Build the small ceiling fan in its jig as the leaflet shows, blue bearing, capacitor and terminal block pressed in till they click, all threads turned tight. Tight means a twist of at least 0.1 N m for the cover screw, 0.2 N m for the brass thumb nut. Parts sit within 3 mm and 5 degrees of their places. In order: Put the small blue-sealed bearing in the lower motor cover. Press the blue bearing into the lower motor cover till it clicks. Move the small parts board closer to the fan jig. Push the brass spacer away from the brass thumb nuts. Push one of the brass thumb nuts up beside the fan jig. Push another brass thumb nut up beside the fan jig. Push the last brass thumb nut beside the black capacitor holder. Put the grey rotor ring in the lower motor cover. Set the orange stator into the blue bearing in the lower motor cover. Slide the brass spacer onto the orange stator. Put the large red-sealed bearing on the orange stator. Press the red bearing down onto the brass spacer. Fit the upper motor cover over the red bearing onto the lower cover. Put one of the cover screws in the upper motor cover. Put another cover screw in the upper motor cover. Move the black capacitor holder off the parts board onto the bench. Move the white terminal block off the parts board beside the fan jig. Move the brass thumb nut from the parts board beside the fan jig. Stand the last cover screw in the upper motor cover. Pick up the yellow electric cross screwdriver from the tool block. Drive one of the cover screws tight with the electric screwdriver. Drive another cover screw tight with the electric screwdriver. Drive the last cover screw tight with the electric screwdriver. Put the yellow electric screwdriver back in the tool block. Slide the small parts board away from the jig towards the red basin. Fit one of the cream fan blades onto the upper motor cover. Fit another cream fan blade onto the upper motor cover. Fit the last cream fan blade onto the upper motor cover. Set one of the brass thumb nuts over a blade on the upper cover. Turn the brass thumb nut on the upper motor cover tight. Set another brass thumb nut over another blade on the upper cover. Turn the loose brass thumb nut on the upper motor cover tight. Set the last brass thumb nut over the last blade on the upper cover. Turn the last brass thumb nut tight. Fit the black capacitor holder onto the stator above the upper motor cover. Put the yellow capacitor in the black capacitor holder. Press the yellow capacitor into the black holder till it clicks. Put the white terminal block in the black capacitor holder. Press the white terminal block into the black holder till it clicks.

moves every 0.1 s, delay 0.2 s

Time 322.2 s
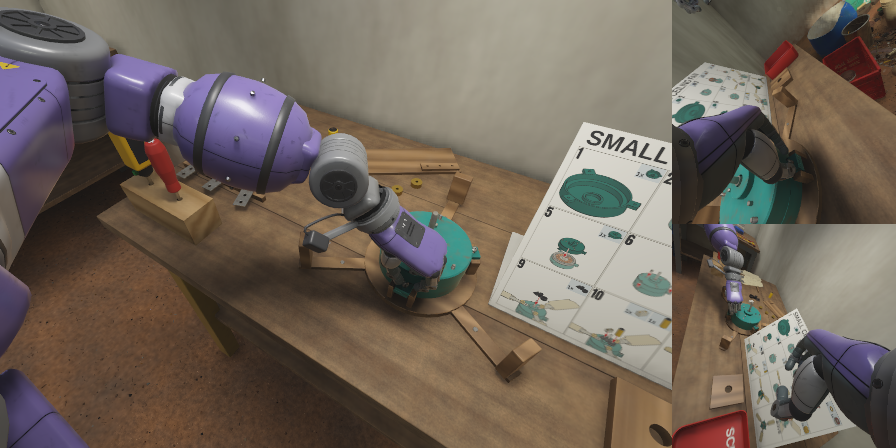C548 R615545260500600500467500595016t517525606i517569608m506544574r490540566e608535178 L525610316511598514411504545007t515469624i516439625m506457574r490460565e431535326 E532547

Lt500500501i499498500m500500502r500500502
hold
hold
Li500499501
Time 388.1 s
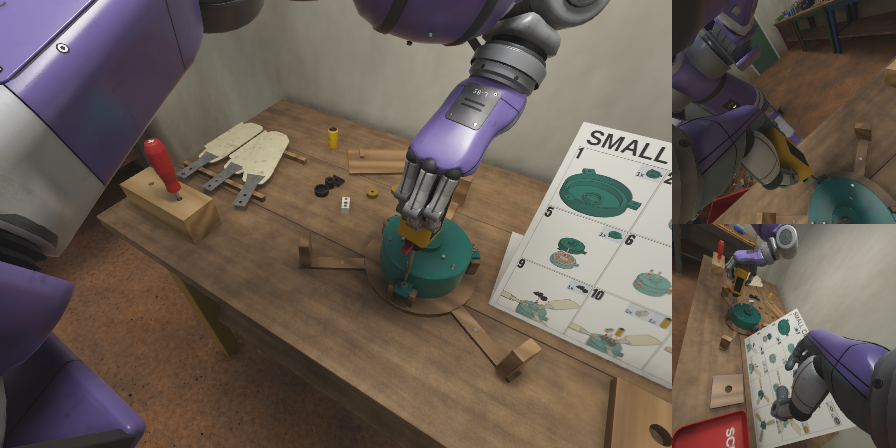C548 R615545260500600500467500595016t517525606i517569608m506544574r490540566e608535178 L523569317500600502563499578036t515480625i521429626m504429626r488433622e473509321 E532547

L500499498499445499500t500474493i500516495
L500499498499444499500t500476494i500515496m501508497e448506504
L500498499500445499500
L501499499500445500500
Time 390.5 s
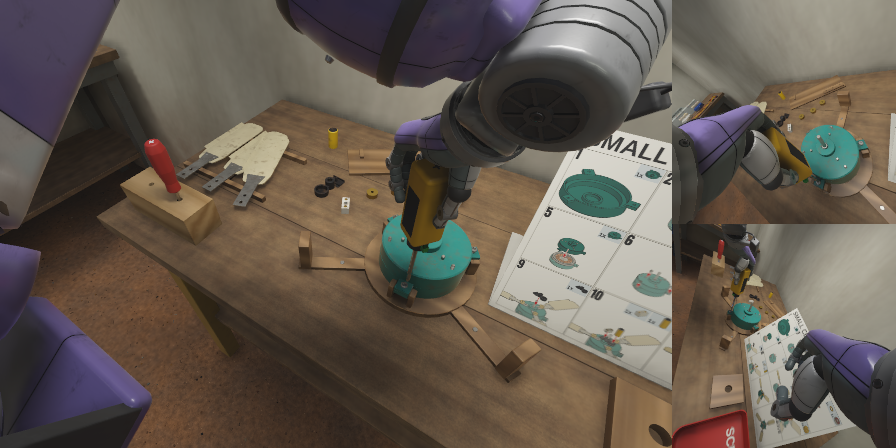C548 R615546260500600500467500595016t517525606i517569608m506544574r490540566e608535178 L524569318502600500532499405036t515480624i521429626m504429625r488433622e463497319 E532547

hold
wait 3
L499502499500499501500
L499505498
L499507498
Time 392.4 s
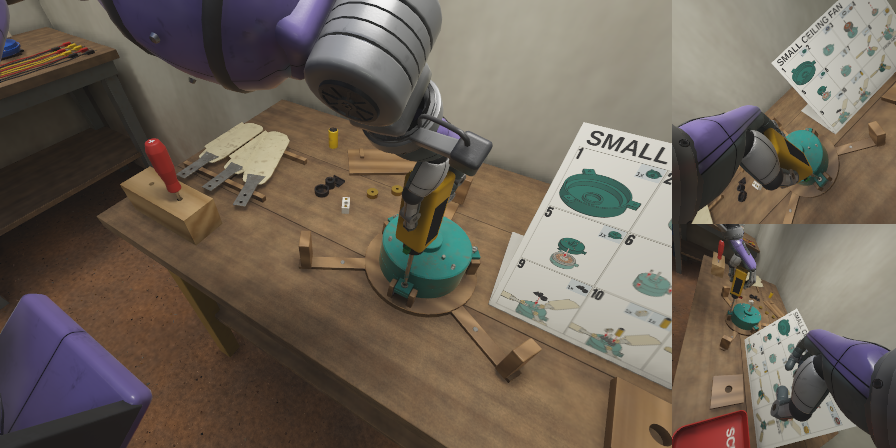C548 R615546260500600500467500595016t517525606i517569608m506544574r490540566e608535178 L524571317499600500420499441036t515480624i521429625m504429625r488433622e433506321 E532547

L500503501500542500500e495522505
L500503501500541500500t501468490i500518495m500510497e502535510
L499503501499545500500e510537512
L499503501499551500500
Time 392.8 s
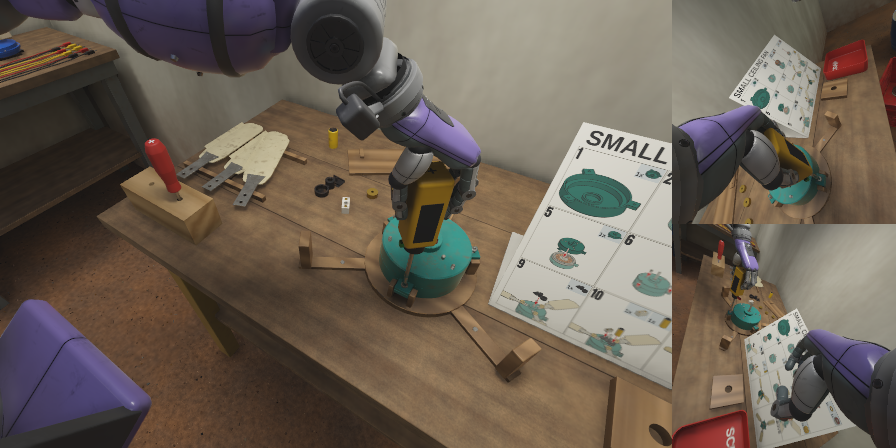C548 R615545260500600500468500595016t517525606i517569608m506544574r490540566e608535178 L524571318499600500400499499036t516480624i520429625m504429625r488433622e427512322 E532547

L500503500499555500500
L501503500500556501500
L501503500500556501500e550507509
L501503500500557501500
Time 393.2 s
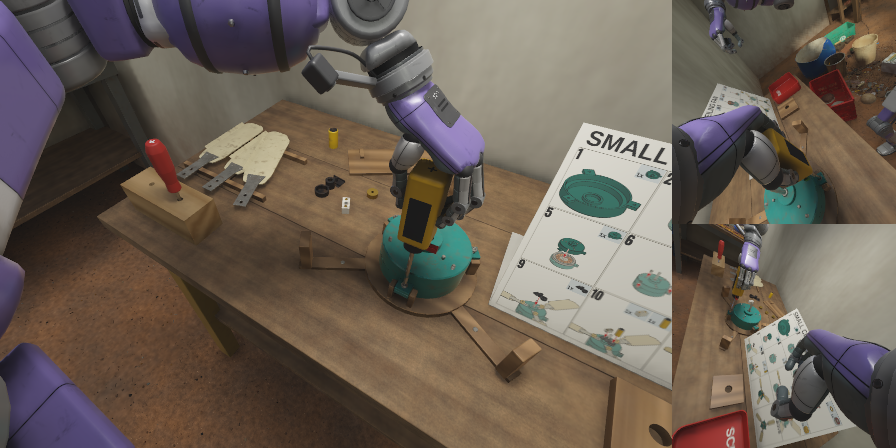C548 R615546260500600500468500595016t517525606i517569608m506544574r490540566e608535178 L524571318500600500422500562036t515480624i521430625m504429625r488433622e435524326 E532547

L500503500500556500500e553498502
L500502500500556500500
L501502500501555501500e548495495
L501503499501556501500e544487492
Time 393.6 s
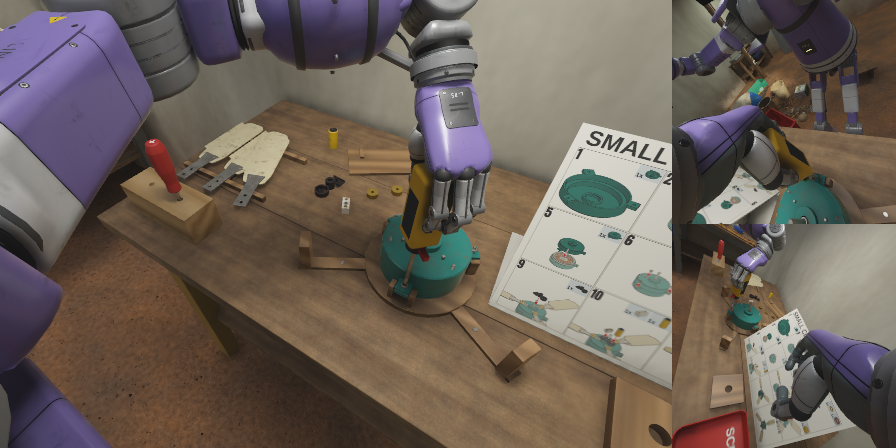C548 R615546260500600500468500595016t517525606i517569608m506544574r490540566e608535178 L524572318501600500490500600036t515480624i521430625m504429625r488433622e455526328 E532547

L501502500501557500500e538471488
Re500497498 L501502500501555500500e531466486
L500502500501549500500e523468486
Re500503501 L500502500501542501500t501469491m500509497e516480489
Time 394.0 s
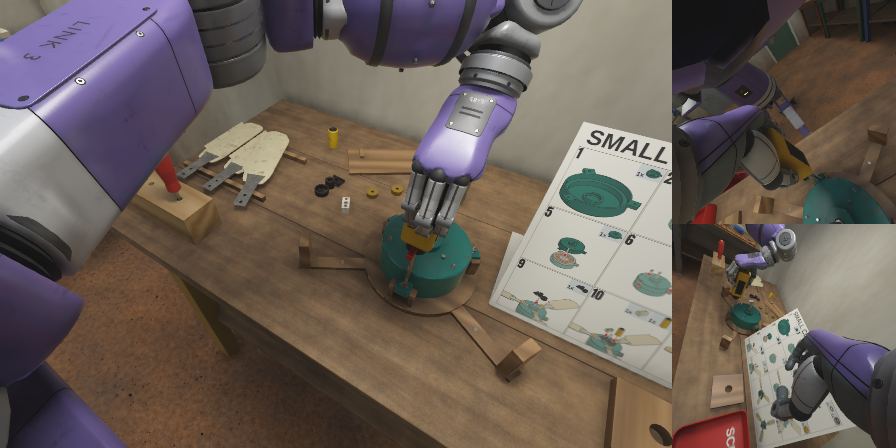C548 R615546260500600500467500595016t517525606i517569608m506544574r490540566e608535178 L524572318501600500564499577036t515480624i521430625m504429625r488433622e472520325 E532547

L500502501501528500500
L500502500500513500500
hold
hold
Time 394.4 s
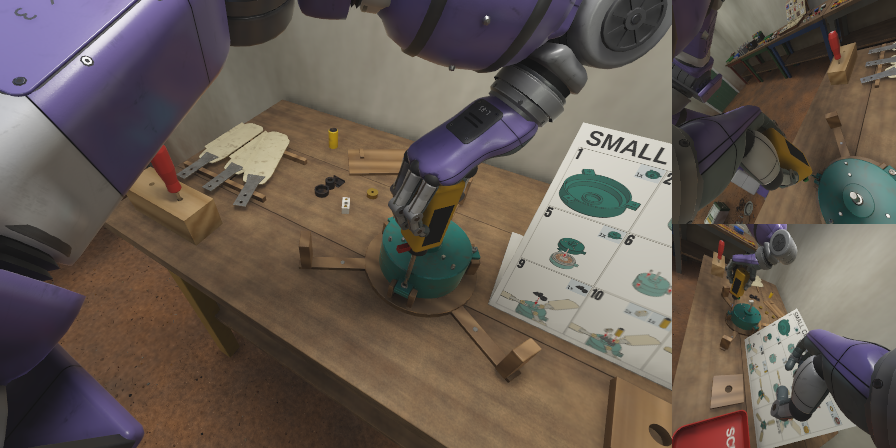C548 R615546260500600500467500595016t517525606i517569608m506544574r490540566e608535178 L524571318501600500596499528036t515481624i521430625m503429625r488433622e479511320 E532547

L501501500
L501498500
L500494500500497500500
L500492500500486500500
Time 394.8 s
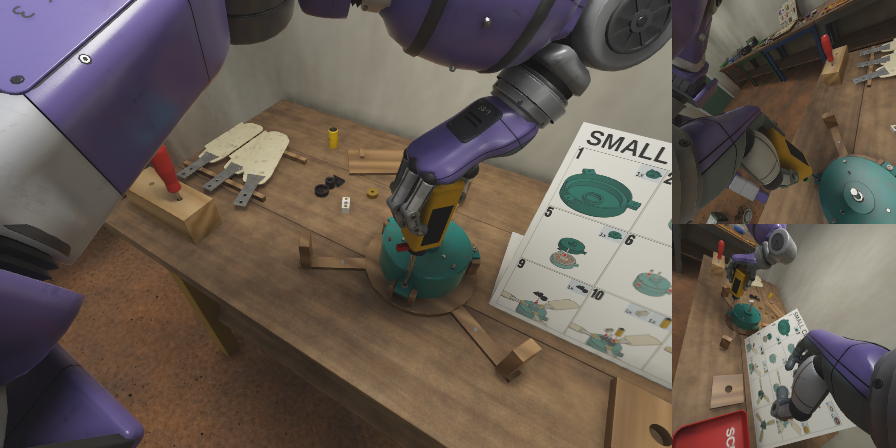C548 R615545260500600500467500595016t517525606i517569608m506544574r490540566e608535178 L524571318501600500597499525036t515481624i521430625m503429625r488433622e479511320 E532547

L500493500501473499500e494498502
L500496501500459499500e489499504
L499498501500450500500e482500506
L499499501500446500500
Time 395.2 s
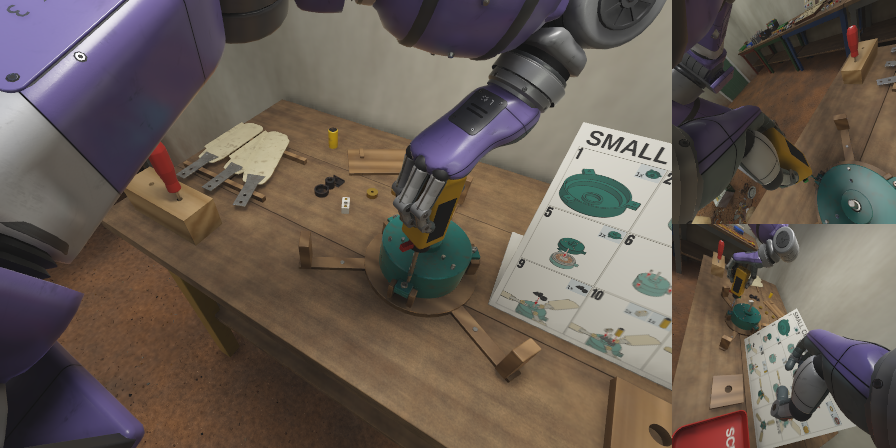C548 R615546260500600500467500595016t517525606i517569608m506544574r490540566e608535178 L524569318501600501587499549036t515481624i521430625m503429625r488433622e478511321 E532547

L499499500500445500500e466500508
L499499500499446499500
L499499500500446499500e453505507
L499498500500445499500
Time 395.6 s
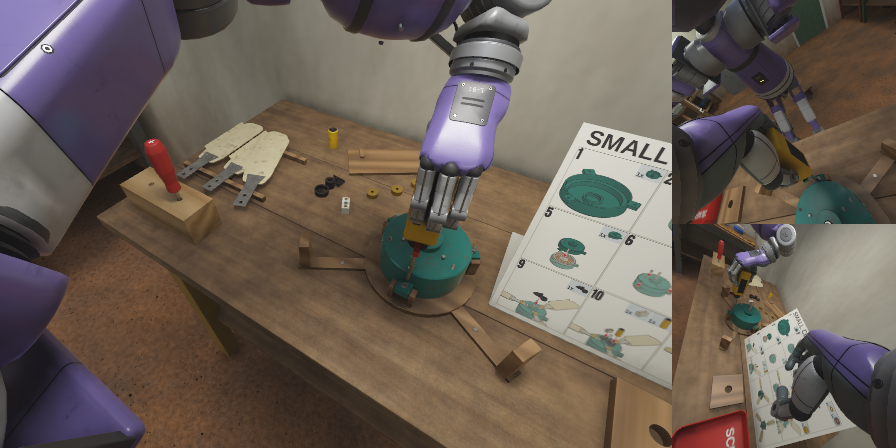C548 R615546260500600500467500595016t517525606i517569608m506544574r490540566e608535177 L524569318500600501527499596036t515481624i521430625m503429625r488433622e467511323 E532547

L499498500500445499500e448497498
L499499500500446499500
L499499499500445499500
L499499499500446499500
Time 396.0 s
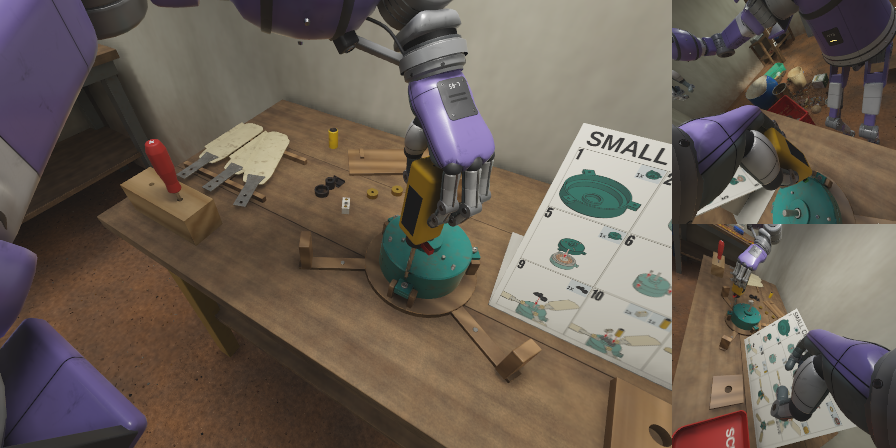C548 R615546260500600500467500595016t517525606i517569608m506544574r490540566e608535177 L524569318499600501451498587036t515481624i521430625m503429625r488433622e448512325 E532547

L500498499500449499500
L500498498500455499500
L500498498500462499500
L500498499500466499500
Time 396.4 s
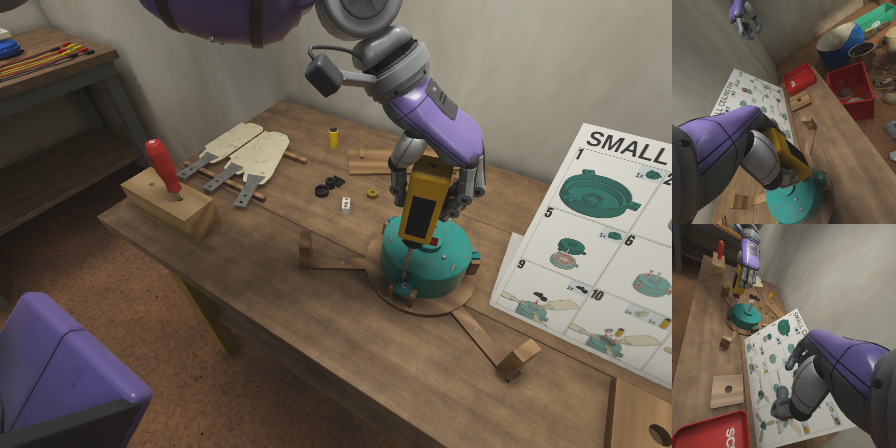C548 R615546260500600500468500595016t517525606i517569608m506544574r490540566e608535177 L524570318499600500404499529036t515481624i521430625m503429625r488433622e431506321 E532547

L500499499500466500500e504476488
L500499499499466500500e504490495
L500499500500467500500e504503503
L501499500500464500500e509510509
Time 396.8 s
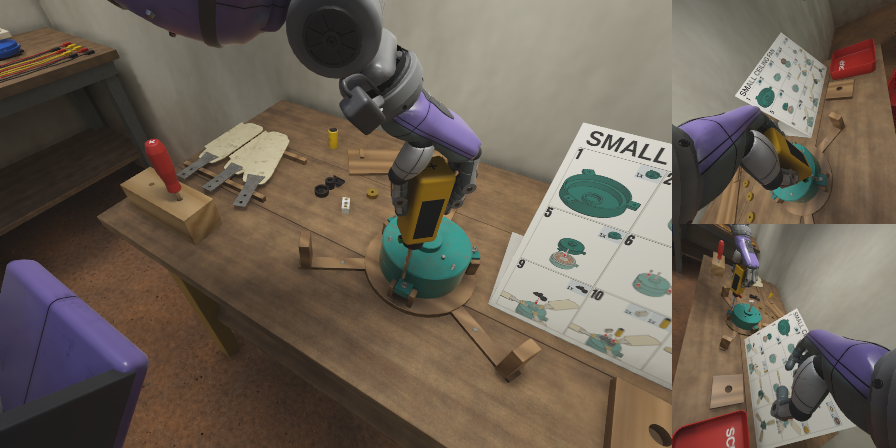C548 R615546260500600500467500595016t517525606i517569608m506544574r490540566e608535178 L523569317499600500402499480036t515481624i521430625m503429625r488433622e430495315 E532547

L501499500500455500500e519517515
L501499500500448500500e533520518
L501498500500444499500
L501499499500444499500
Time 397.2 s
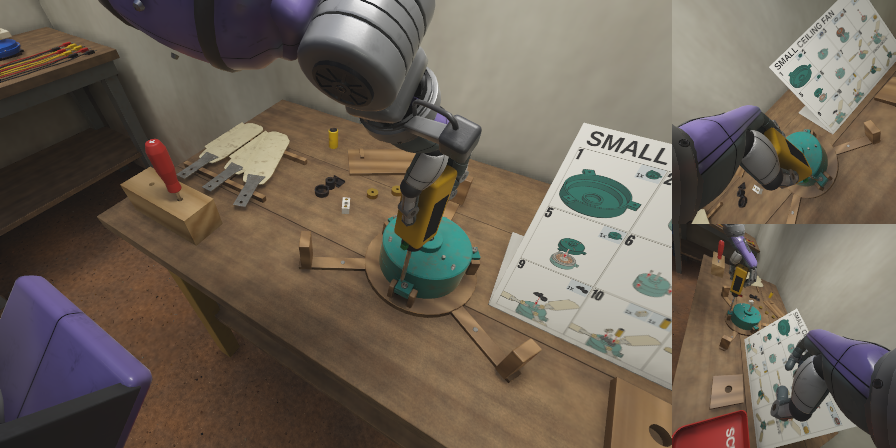C548 R615546260500600500468500595016t517525606i517569608m506544574r490540566e608535177 L524569317499600499429499430036t515481624i521430625m503429625r488433622e434498318 E532547

L501499499501444500500
L501499499500447501500
L501499499500456501500e542493493
L500500499500468501500e529492492
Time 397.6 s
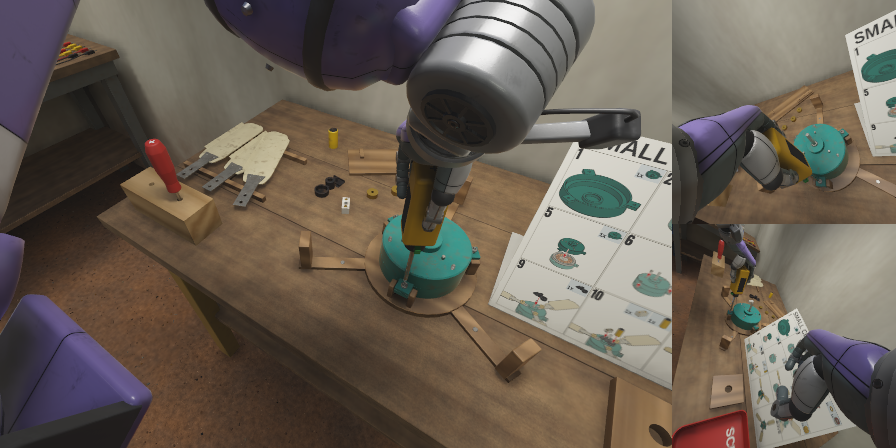C548 R615546260500600500468500595016t517525606i517569608m506544574r490540566e608535178 L524569317501600500500500400036t515481624i521430625m503429625r488433622e454499321 E532547

L500499499500483501500
hold
hold
hold
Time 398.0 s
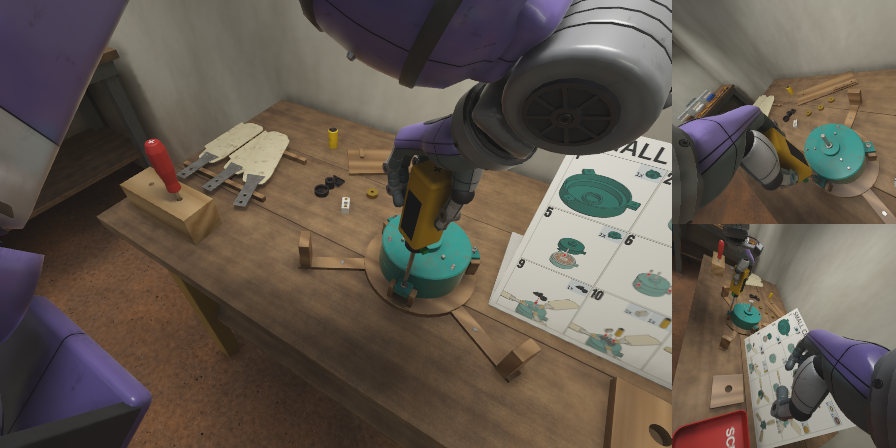C548 R615546260500600500467500595016t517525606i517569608m506544574r490540566e608535178 L524569317501600500537499407036t515481624i521430625m503429625r488433622e467496318 E532547

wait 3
L500501502
L500504504499500499500
L500506503
L500506501499502500500
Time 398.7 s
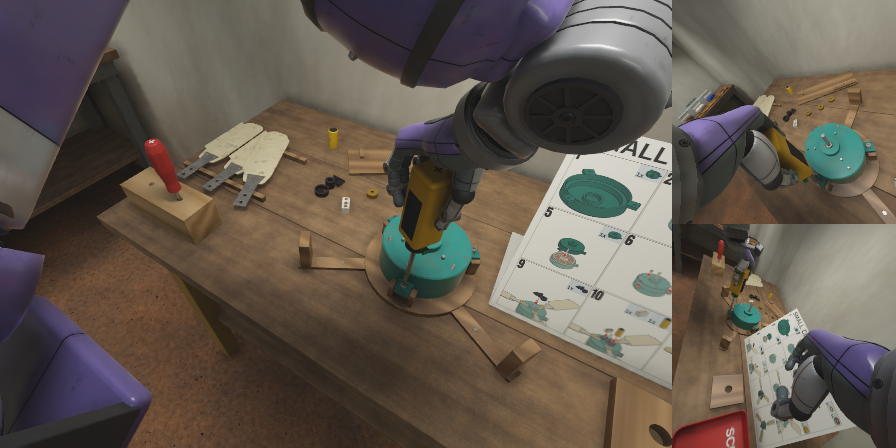C548 R615546260500600500467500595016t517525606i517569608m506544574r490540566e608535178 L524569317500600499537499407036t515481624i521430625m503429625r488433622e467497318 E532547

L500504499500513500500
L500503499500527500500
L500502499500541500500e466502505
L500502499500550500500
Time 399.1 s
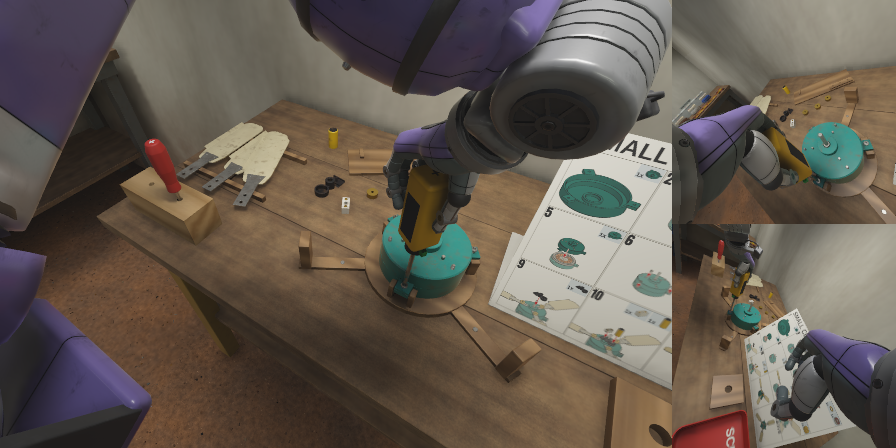C548 R615546260500600500468500595016t517525606i517569608m506544574r490540566e608535178 L524571318501600498530498405036t515481624i521430625m503429625r488433622e465498319 E532547

L500502498500555500500e448510504
L500503498500556500500
L499503498500556500500e447520500
L498503498500555500500
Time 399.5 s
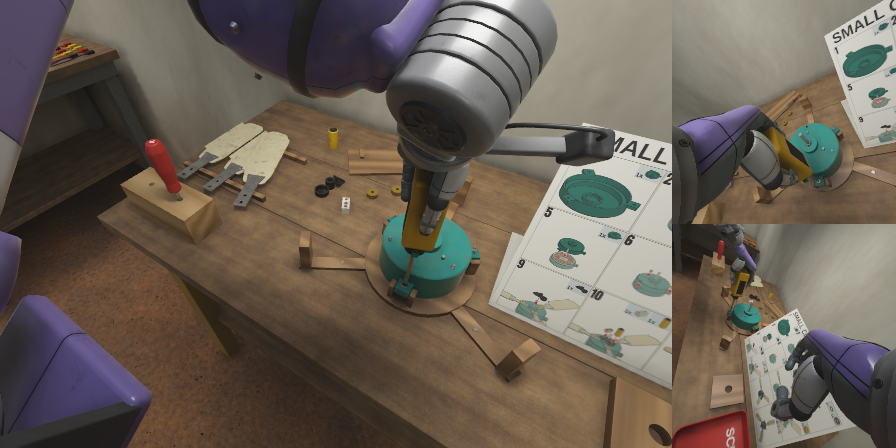C548 R615546260500600500467500595016t517525606i517569608m506544574r490540566e608535178 L525572318500600498466498406036t515481624i521430625m503429625r488433622e449500321 E532547

L498503499500550500500e467515496
L499503499500545500500
L499502499500544500500
L499502499499543500500e494526506
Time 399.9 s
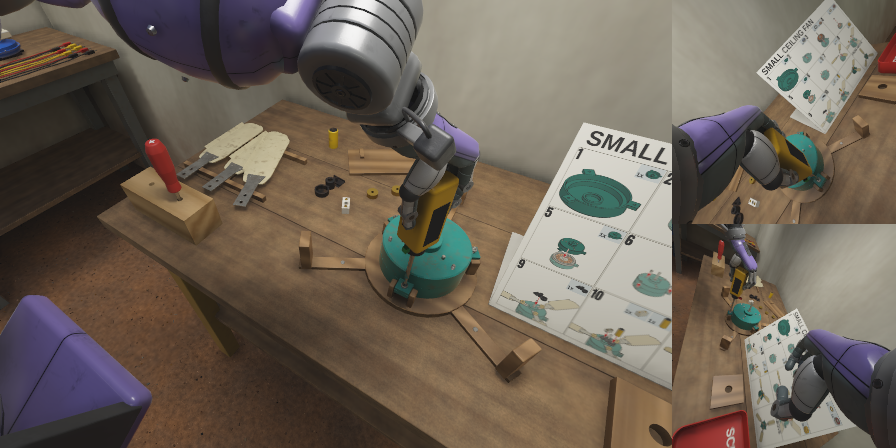C548 R615546260500600500467500595016t517525606i517569608m506544574r490540566e608535178 L524571317499600499410498456036t515481624i521430625m503429625r488433622e431507321 E532547

L499503500499542500500e500536510
L498503500499547500500e512536512
L498503500500552500500m501509498r501503499
L498503499500555500500
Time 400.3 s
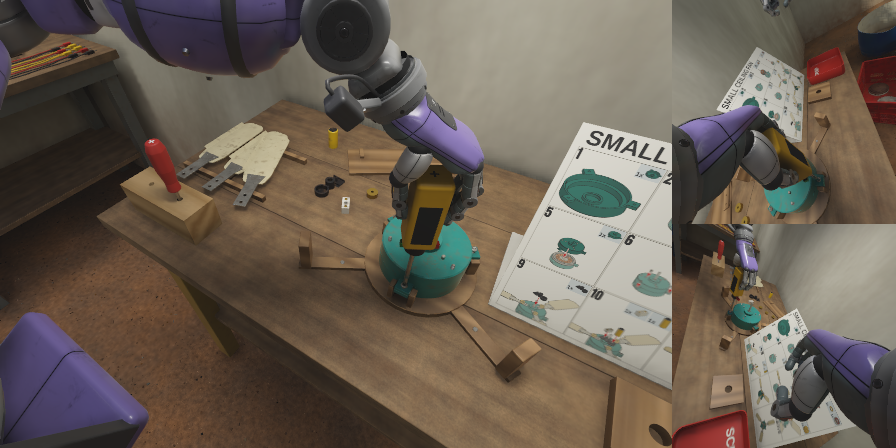C548 R615545260500600500467500595016t517525606i517569608m506544574r490540566e608535178 L524571317499600501401499516036t515481624i521430625m503429625r488433622e428517323 E532547

L498502500500555501500
L498502500500556501500e545506508
L499503500500557501500t502470492i499517496r500503499
L499502501500555501500e551498502
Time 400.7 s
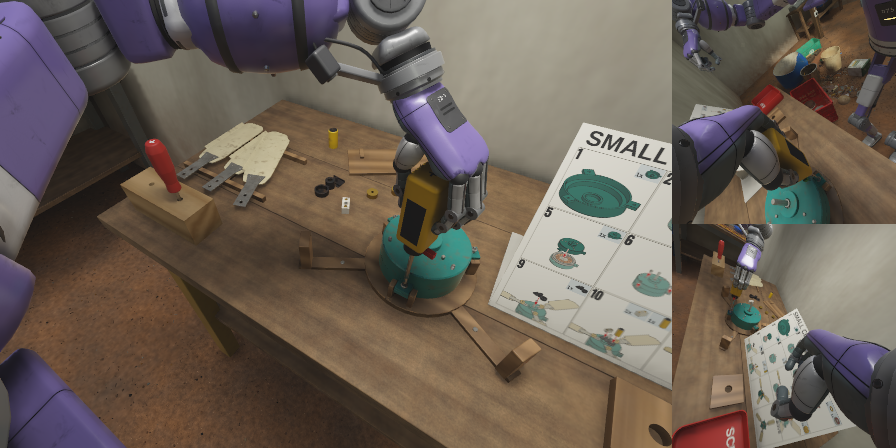C548 R615546260500600500468500595016t517525606i517569608m506544574r490540566e608535178 L523572317500600502439498579036t515481624i521430625m504429625r488433622e439525327 E532547

L499502502500555501500e547494498
L500502502501556501500
L501503501501556501500t501472492i499516496m500508498e541484492
L501502501501555501500t501473493i499515496r500502499e536470489
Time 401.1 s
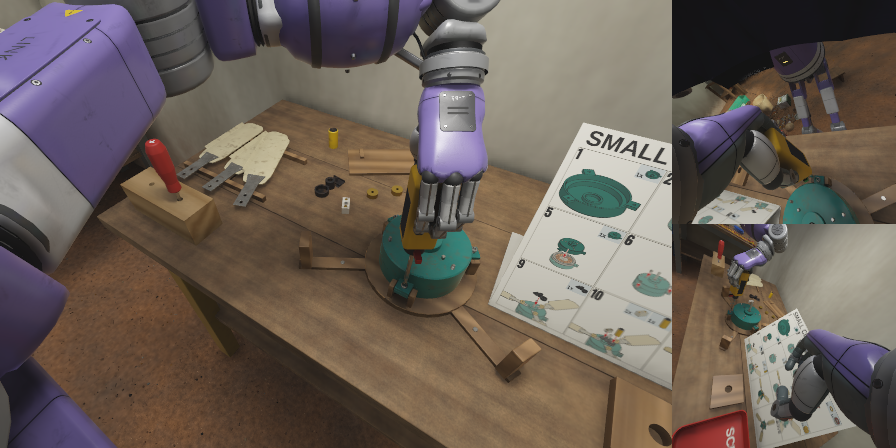C548 R615546260500600500467500595016t517525606i517569608m506544574r490540566e608535178 L523572317502600501514499599036t516480625i521429626m504429625r488433621e459525328 E532547

L500502502501554501500e530466486
L500502502501548501500i500516496e523472487
L500502502501539501500t501472492e514483491
L500502501501523500500
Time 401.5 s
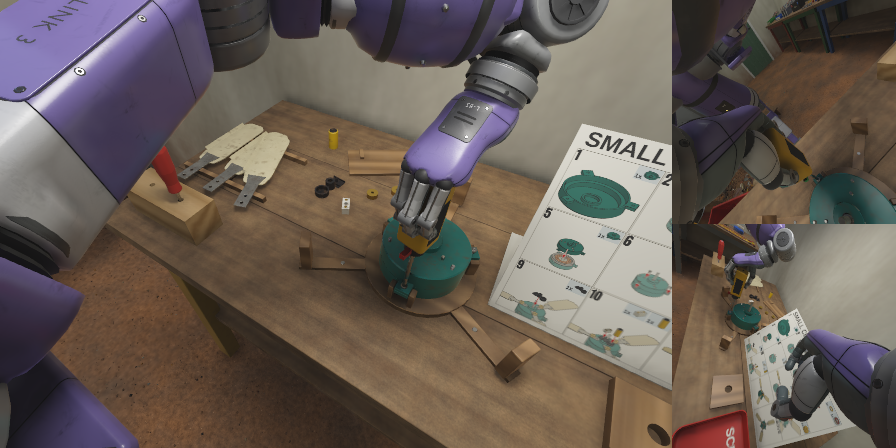C548 R615546260500600500468500595016t517525606i517569608m506544574r490540566e608535178 L523572318502600501580498559036t516480625i520429626m504429625r488433621e474516323 E532547

L500502500500510500500
L500502500
Lt501471492i499517496r501502500
hold
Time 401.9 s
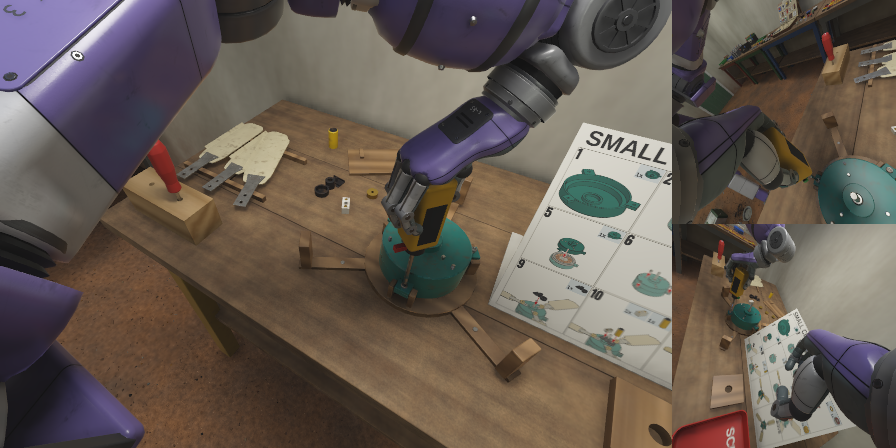C548 R615546260500600500467500595016t517525606i517569608m506544574r490540566e608535178 L523572318502600500597498526036t516480624i521429626m504429625r488433621e477511321 E532547

L500498500
L500494500501499500500
L500492500501489500500
L500493499500476500500t500473493i500516496e494498501
L499496499500462499500e489501504
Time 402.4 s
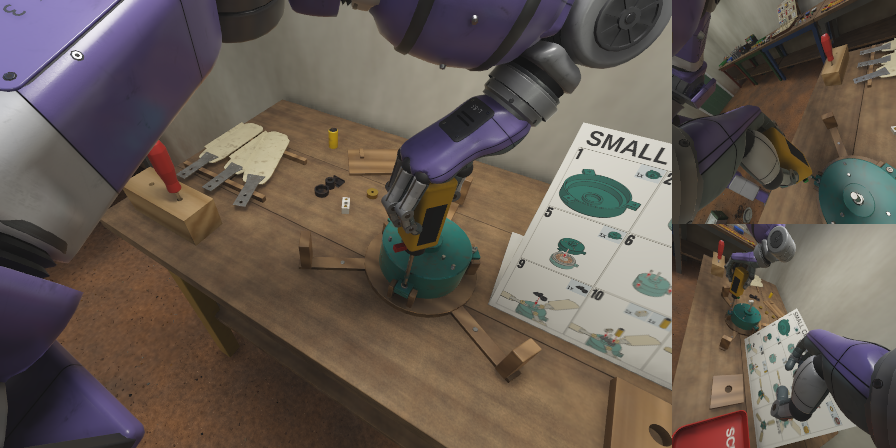C548 R615546260500600500467500595016t517525606i517569608m506544574r490540566e608535177 L523571318502600500597498526036t515480624i520429626m504429626r488433622e477510321 E532547

L499498499500452499500t500475494i500515496e483501506
L499499499499446500500
L500499499499445500500t501475494e468499506
L500500498499444500500i499514496m500508498
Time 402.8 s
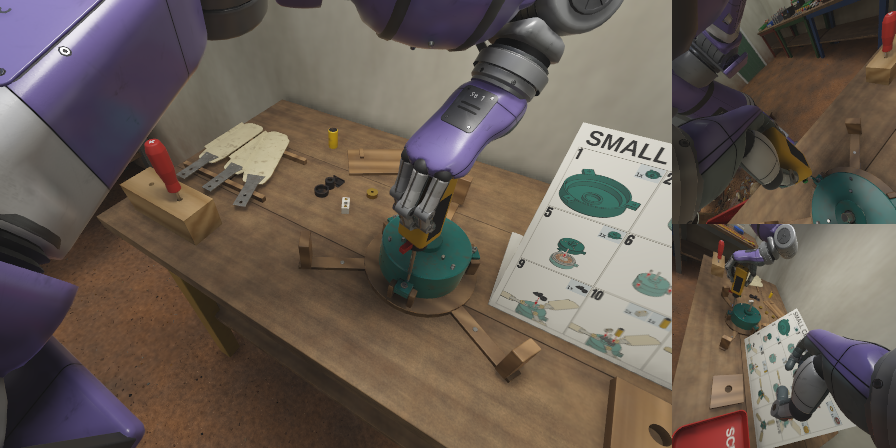C548 R615546260500600500467500595016t517525606i517569608m506544574r490540566e608535177 L523569318502600502573497568037t515480625i521429626m504429626r488433622e472511322 E532547

L500499498500445500500
L501498498500444499500
L501498499500444499500t502473493
L501498499500446499500
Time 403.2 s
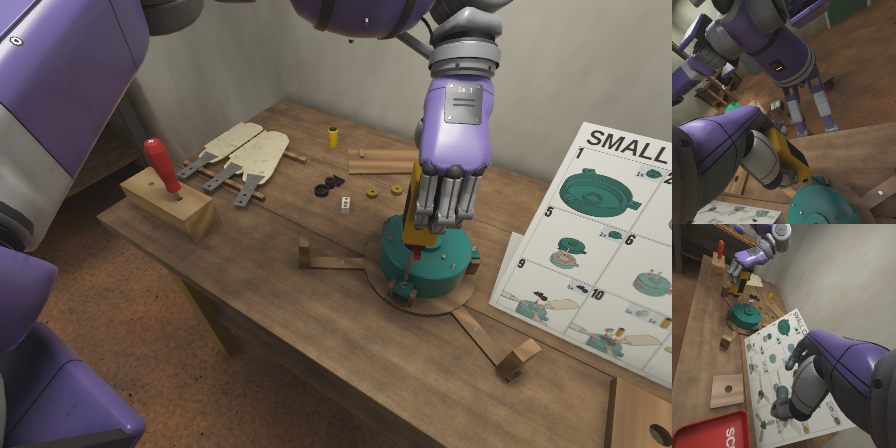C548 R615545260500600500467500595016t517525606i517569608m506544574r490540566e608535178 L523569317500600502503498600037t515481625i520429626m504429626r488433622e458511325 E532547

L501499499500445499500
L501499499500445499500
L501498499500448499500
L502498500500453499500
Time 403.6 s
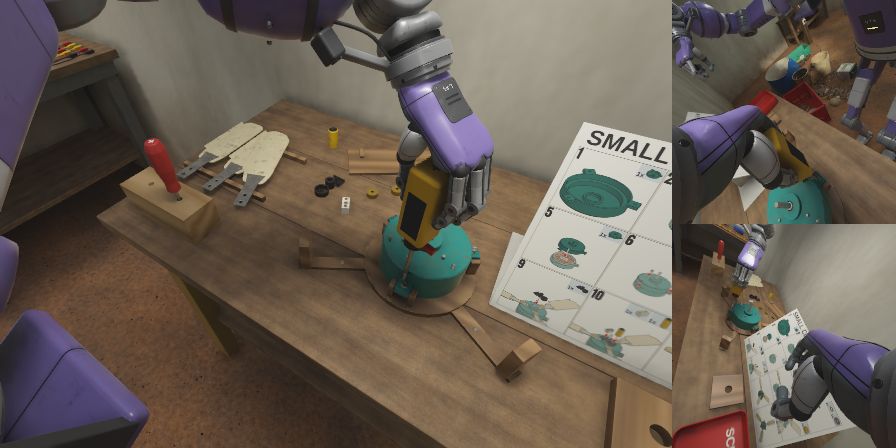C548 R615545260500600500467500595016t517525606i517569608m506544574r490540566e608535177 L523569317498600502430498571037t515480625i520429626m504429626r488433622e438509323 E532547

L502498500500459499500e493467483
L501499500500464499500e501467484
L501499500500466500500e504475488
L501499500500465500500e505488495
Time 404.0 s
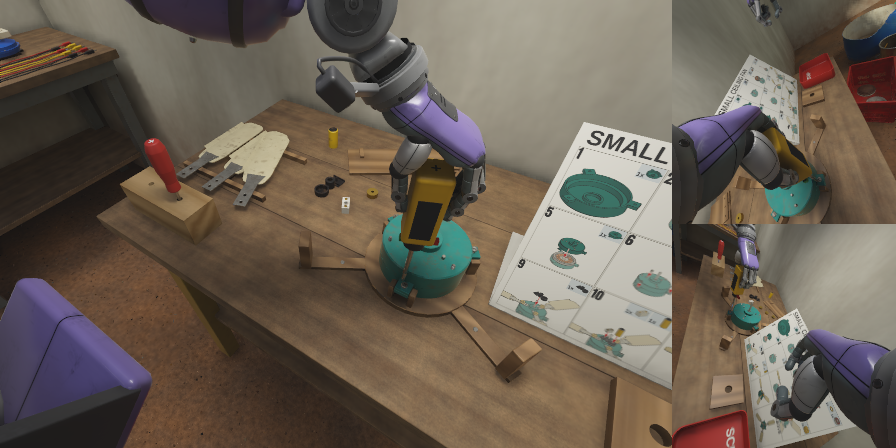C548 R615545260500600500468500595016t517525606i517569608m506544574r490540566e608535178 L524569317498600500401498511037t515480625i520429626m504429626r488433622e430500318 E532547

L501499500500465500500e505501502
L501498501500462499500e508510508
L501499502500455500500e518516514
L501498502500448500500e532521518
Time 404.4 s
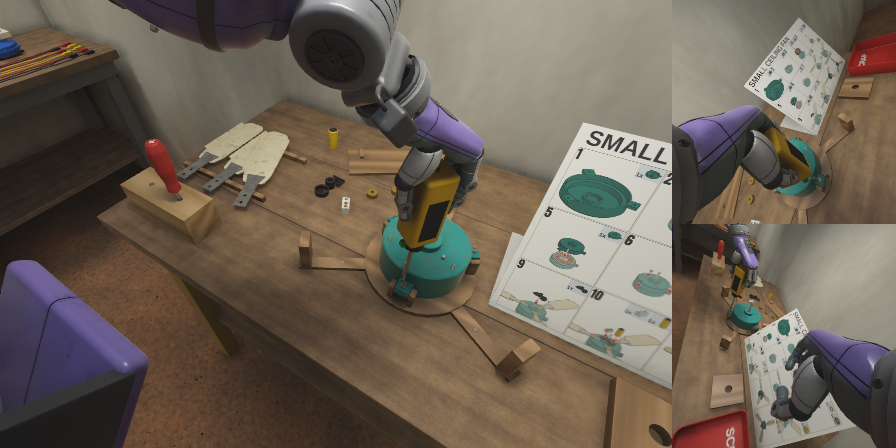C548 R615546260500600500467500595016t517525606i517569608m506544574r490540566e608535178 L524569317498600499407498463037t515480625i520429626m504429626r488433622e432494315 E532547

L501499502500444499500
L501499501500444499500
L500499501500444500500
L499499500500448501500
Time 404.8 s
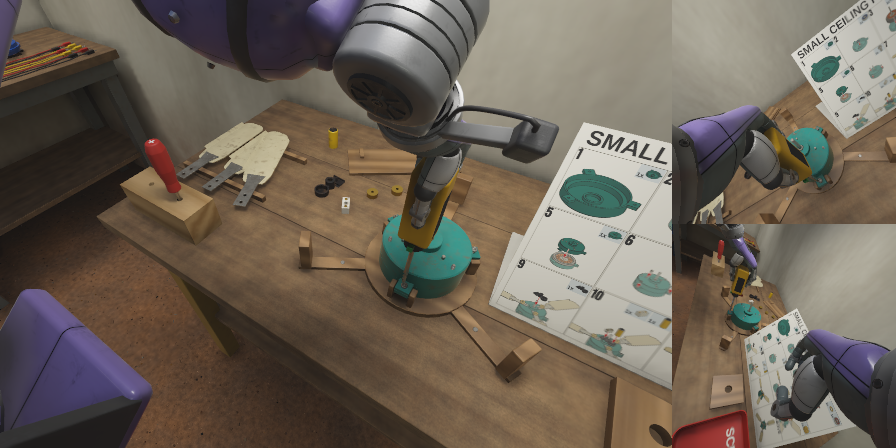C548 R615546260500600500468500595016t517525606i517569608m506544574r490540566e608535177 L524569317500600498452498412037t515480625i520429626m504429626r488433622e443500321 E532547

L499499500500456501500
L499500500500468501500
L500500500500483500500
hold
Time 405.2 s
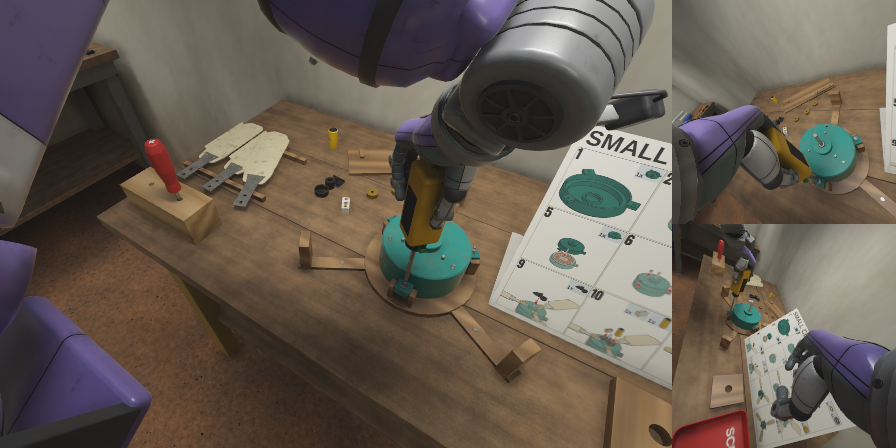C548 R615546260500600500468500595016t517525606i517569608m506544574r490540566e608535178 L524569318501600499523498403037t515480625i520429626m504429626r488433622e462498319 E532547

L499499500
hold
hold
hold
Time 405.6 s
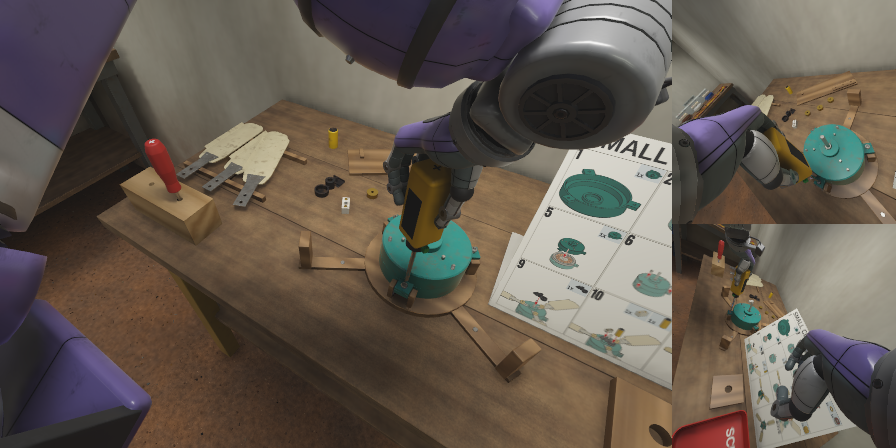C548 R615546260500600500467500595016t517525606i517569608m506544574r490540566e608535178 L524569318502600499537498407037t515480625i520429626m504429626r488433622e466498319 E532547

hold
L500501497
L500504495i500515496m501509497e505499498
L500506496500500501500e504499499
L500505499500502501500e502501500
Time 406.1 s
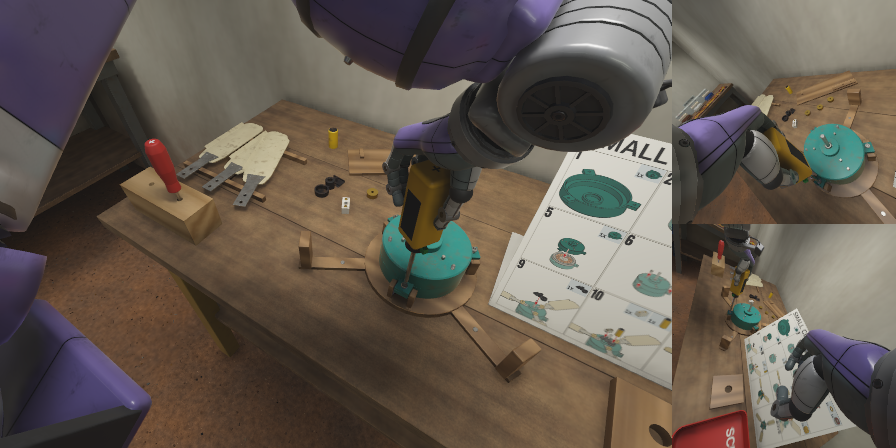C548 R615546260500600500467500595016t517525606i517569608m506544574r490540566e608535177 L524570317502600499537498407037t515480625i520429626m504429626r488433622e466498319 E532547

L499505500500512500500e492501502
L498505500500524500500t502472492i499516496e481502504
L498505501500537500500t502469491m500509497e468504506
L498505501499546500500t502468490i499517495e455508507
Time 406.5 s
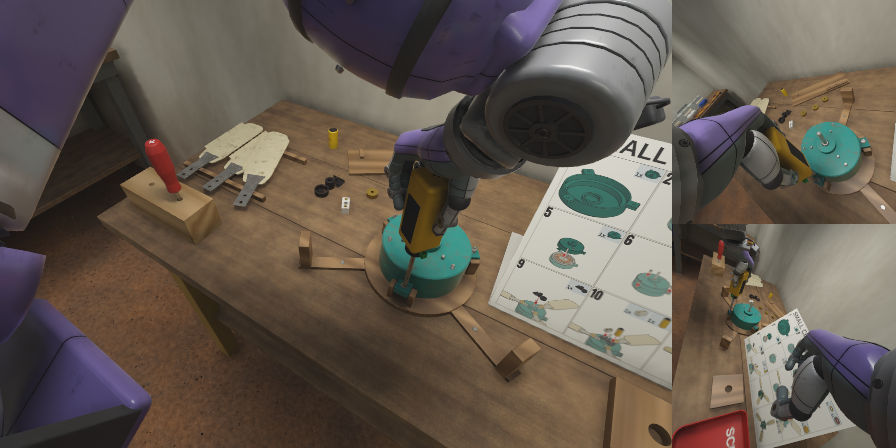C548 R615546260500600500467500595016t517525606i517569608m506544574r490540566e608535178 L524571317501600499527499404036t515481625i521429626m504429625r488433622e466498319 E532547

L497505501499550500500t502467490i500519495m500510497r500503499e449512505
L497505501500551501500t501468490e446517504
L498505501500551500500t501468490e450520500
L499505501500551500500e453520498
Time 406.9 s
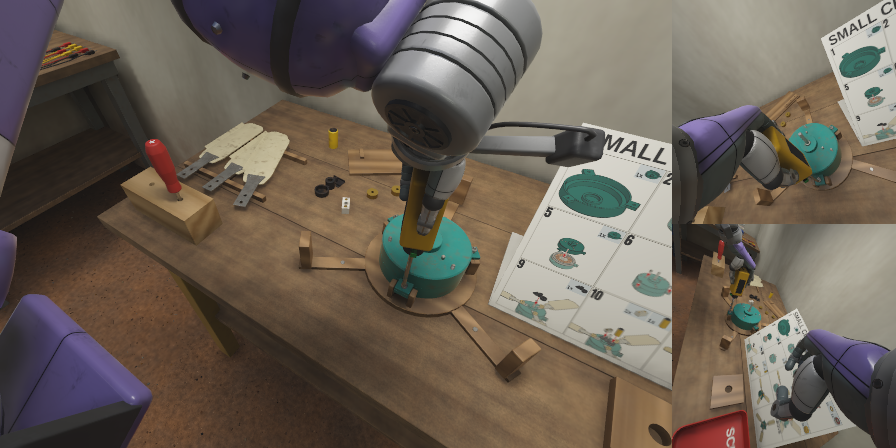C548 R615546260500600500467500595016t517525606i517569608m506544574r490540566e608535178 L524571317501600498464499407036t516480624i521429626m504429625r488433621e449500321 E532547

L499505502500549500500t501469491i499519495e462519497
L499505502500546500500t501470491i499518495e472516497
L499505502499543500500t501471491r500502500e482515499
L500505502499542500500t501471492i500517495e491520503
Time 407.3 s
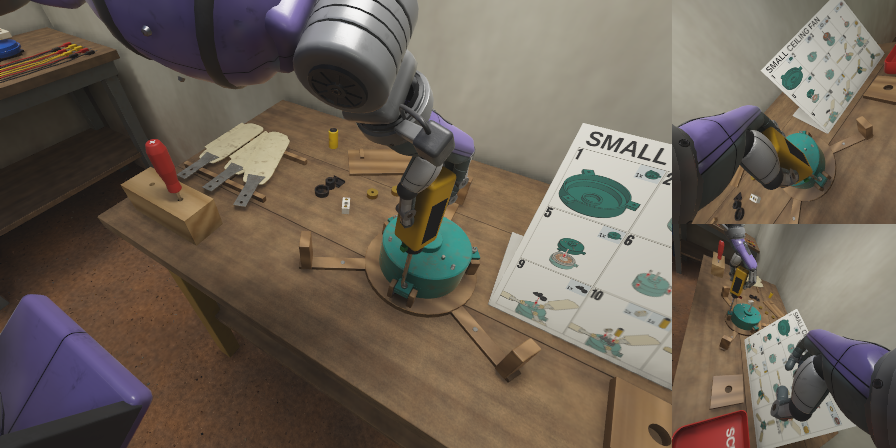C548 R615546260500600500468500595016t517525606i517569608m506544574r490540566e608535178 L524571318499600499412499452036t516480624i521429626m504429625r488433621e431507321 E532547

L500505502500542500500e498531508
L500505502500544500500r500503499e506540512
L500505501499547500500t501470491i500518495e516532512
L501505501499550500500e526520511
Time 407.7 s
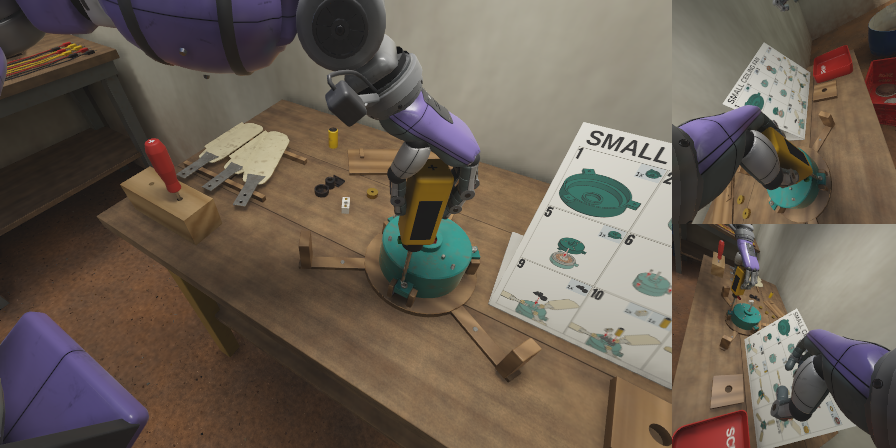C548 R615546260500600500468500595016t517525606i517569608m506544574r490540566e608535178 L524571319499600500401499510036t516480624i521429625m504429625r488433622e427515322 E532547

L501505500499550500500t501468490e533513510
Re500501501 L501505500499551500500i499519495e541510510
L502505500499550500500e545509508
L502505500500543500500e541506505
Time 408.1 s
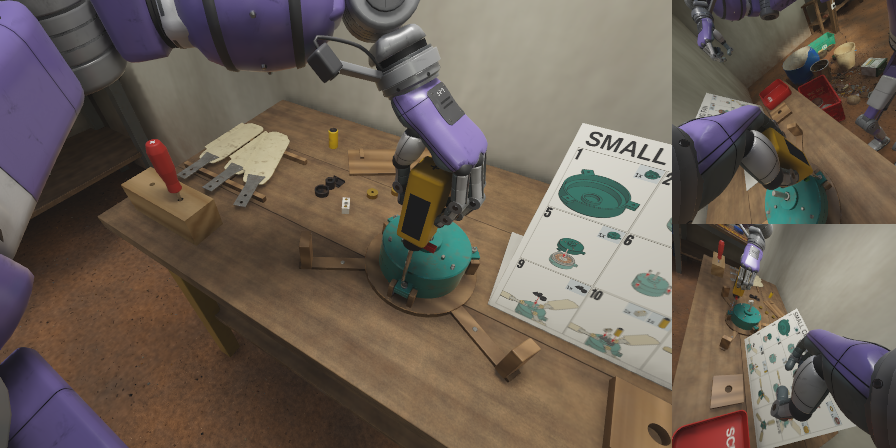C548 R615546260500600500468500595016t517525606i517569608m506544574r490540566e608535178 L524572319499600500430499571036t516480624i521429625m504429625r487434621e436525327 E532547

L501504500500533500500t500468490e532502502
L500504500500521501500
L499504500500512501500
hold
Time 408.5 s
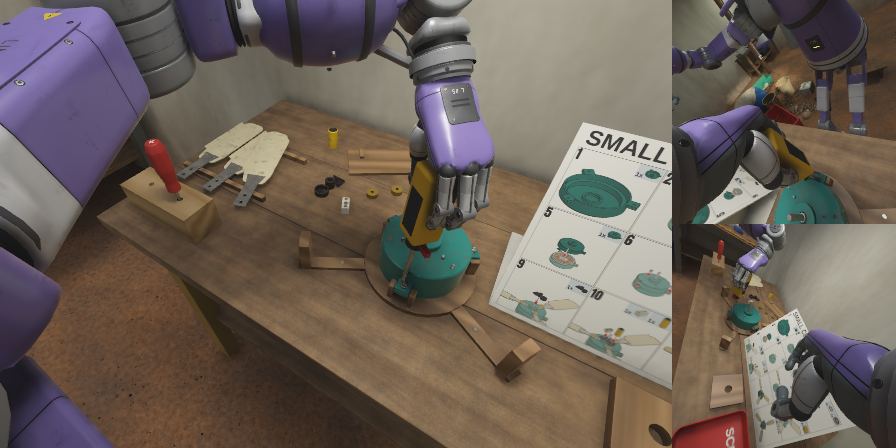C548 R615546260500600500467500595016t517525606i517569608m506544574r490540566e608535178 L525571319499600500478500598036t516480624i521429625m504429625r487433622e452526328 E532547

L500504500500502500500
Lt500469491i500518495r501503499
hold
L500504500500502500500
L500504500500510500500
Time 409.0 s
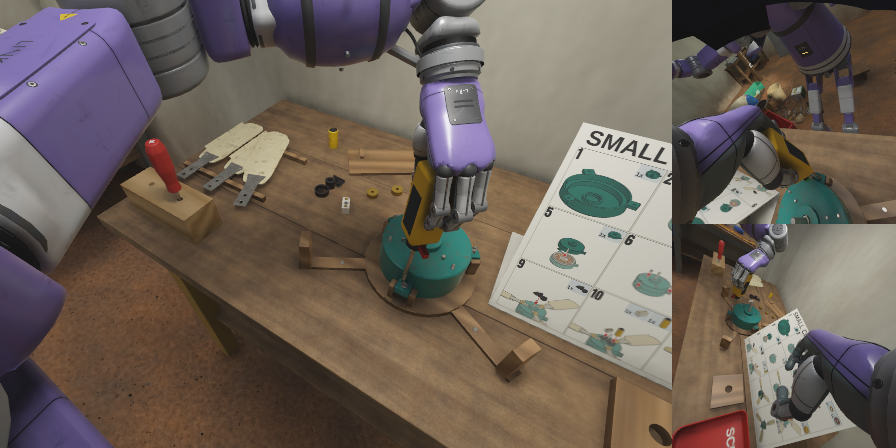C548 R615546260500600500467500595016t517525606i517569608m506544574r490540566e608535178 L525571319499600500485500599036t516480624i521429625m504429625r487433622e455526328 E532547

L500504500500518500500
L501504500500527500500
L501504500500531500500e526499497
L501504500500530500500t500470491
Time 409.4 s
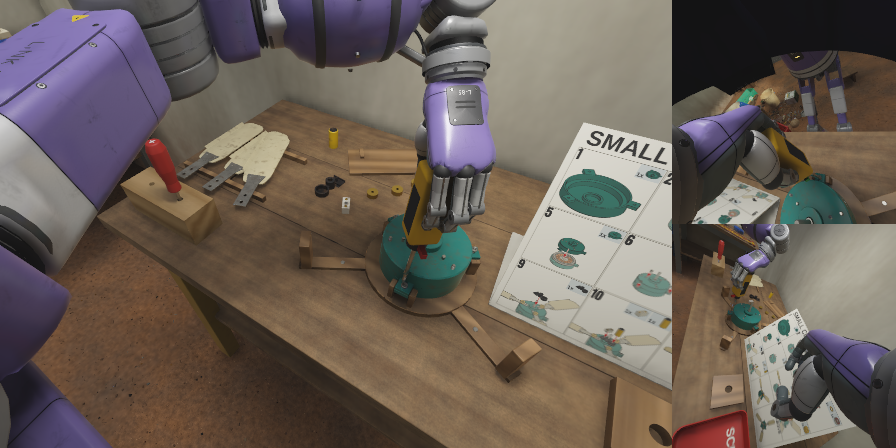C548 R615546260500600500468500595016t517525606i517569608m506544574r490540566e608535178 L525571319499600500497500600036t516480624i521429625m504429625r488433622e458526328 E532547

L500504500500523500500
L500504500500516500500e513499498
L500504500500510500500e506495498
hold
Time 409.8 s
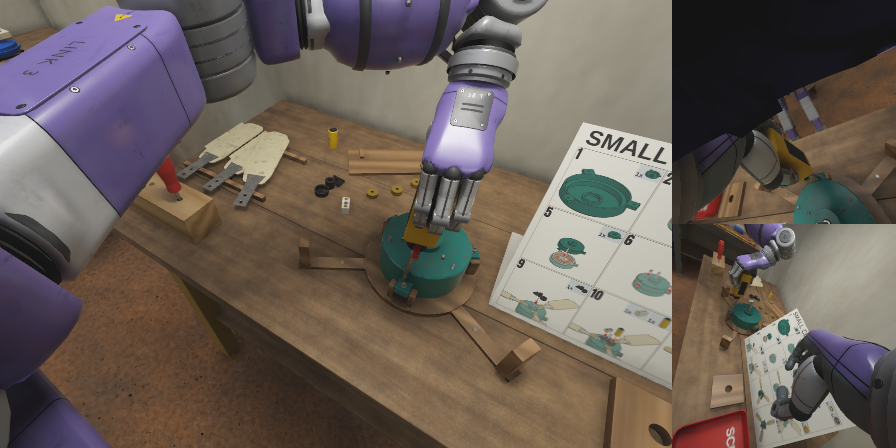C548 R615546260500600500468500595016t517525606i517569608m506544574r490540566e608535178 L525571319500600500536500593036t516480624i521429625m504429625r488433622e467526327 E532547

hold
L500504500500502500500
L500504500500509500500e507493498
L501504500500518500500e512485495
